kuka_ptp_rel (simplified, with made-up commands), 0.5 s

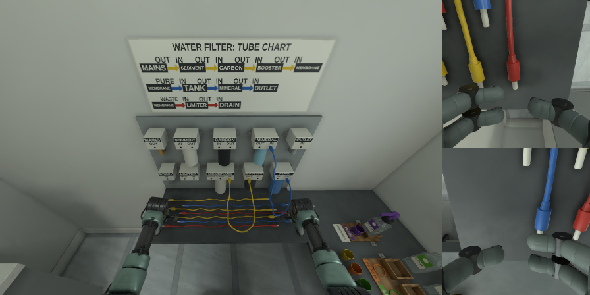R joints 7 14 74 2 -77 -8, 463 -392 30, 7 -21 -98, 99 11 5, 22, tips 0 -20 130, 12 19 130, -12 19 131. L joints 5 4 81 -8 -82 -6, 460 313 45, 7 20 -98, -99 12 -5, 22, tips 0 20 130, 12 -19 131, -12 -19 131. Torso joints 891. Base. Head 0 41. Camera 138 0 861, 75 0 -66, 0 -100 0

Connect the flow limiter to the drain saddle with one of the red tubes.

R: PTP_REL {A1 0.09, A2 -9.70, A3 1.19, A4 -9.91, A5 -1.44, A6 2.47}
R: GRIP(21.8)
L: PTP_REL {A1 1.82, A2 -0.52, A3 -5.19, A4 -0.73, A5 3.10, A6 0.84}
L: GRIP(21.7)
